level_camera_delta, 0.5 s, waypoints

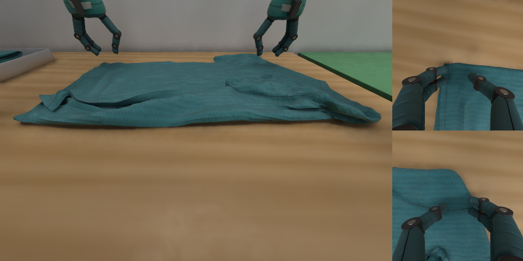R 238 108 514, 4 96 27, 100 -6 6, 38, tips 0 -28 146, 12 27 147, -12 27 146. L -293 103 511, -8 96 27, 99 5 11, 38, tips 0 28 145, 12 -27 147, -12 -27 147. Base. Head 0 42. Camera 160, 0 67 74, 100 0 0

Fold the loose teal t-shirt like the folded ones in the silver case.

R499505505502509500499t500500500i500500500m500500500 L494508509502510501499t500500500i500500500m500500500 B500500500
